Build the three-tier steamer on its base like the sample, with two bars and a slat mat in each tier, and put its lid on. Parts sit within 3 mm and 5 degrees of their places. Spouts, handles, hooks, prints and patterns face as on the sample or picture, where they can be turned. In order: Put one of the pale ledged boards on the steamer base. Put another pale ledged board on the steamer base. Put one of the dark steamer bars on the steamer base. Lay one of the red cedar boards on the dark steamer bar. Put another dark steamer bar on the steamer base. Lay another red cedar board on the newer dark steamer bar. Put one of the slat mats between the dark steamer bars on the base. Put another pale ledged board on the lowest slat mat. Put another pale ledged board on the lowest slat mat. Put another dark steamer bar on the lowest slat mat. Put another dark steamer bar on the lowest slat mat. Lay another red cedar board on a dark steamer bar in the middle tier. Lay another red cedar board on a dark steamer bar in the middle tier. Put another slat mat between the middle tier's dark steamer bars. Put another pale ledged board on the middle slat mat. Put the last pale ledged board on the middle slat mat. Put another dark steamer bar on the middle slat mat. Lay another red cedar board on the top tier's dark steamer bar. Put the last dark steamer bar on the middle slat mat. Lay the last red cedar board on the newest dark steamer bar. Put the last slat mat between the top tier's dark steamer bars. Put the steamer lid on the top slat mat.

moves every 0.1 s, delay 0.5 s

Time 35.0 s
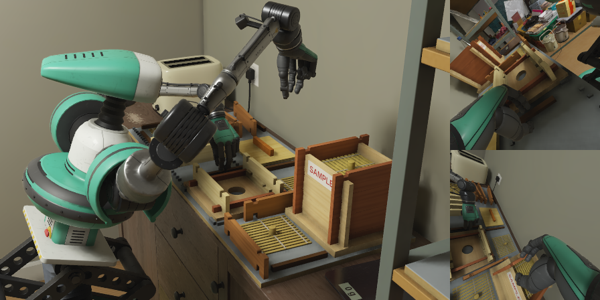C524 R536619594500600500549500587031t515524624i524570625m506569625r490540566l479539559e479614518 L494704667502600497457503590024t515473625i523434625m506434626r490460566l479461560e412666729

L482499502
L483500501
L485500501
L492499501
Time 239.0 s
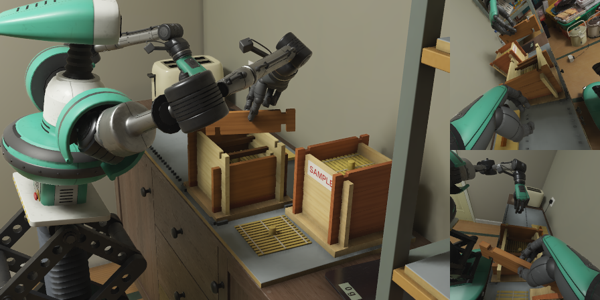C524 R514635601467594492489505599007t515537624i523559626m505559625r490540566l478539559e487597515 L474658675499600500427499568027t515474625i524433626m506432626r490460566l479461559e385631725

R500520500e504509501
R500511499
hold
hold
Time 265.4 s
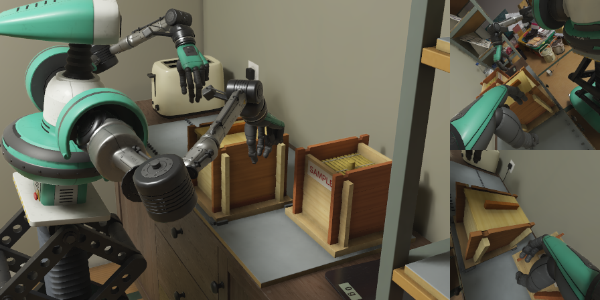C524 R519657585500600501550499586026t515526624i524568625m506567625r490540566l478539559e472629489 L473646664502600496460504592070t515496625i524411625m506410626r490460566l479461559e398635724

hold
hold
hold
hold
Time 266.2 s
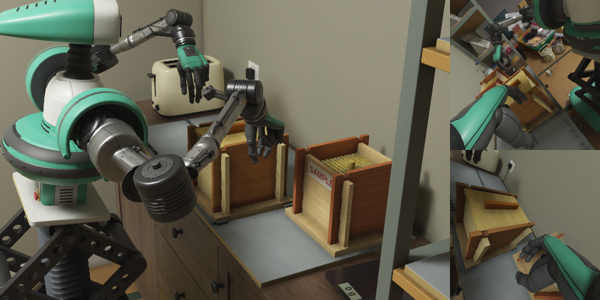C524 R519657585500600501550499586026t515526624i524568625m506567625r490540566l478539559e472629489 L473646664502600496460504592070t515496625i524411625m506410626r490460566l479461559e398635724

done
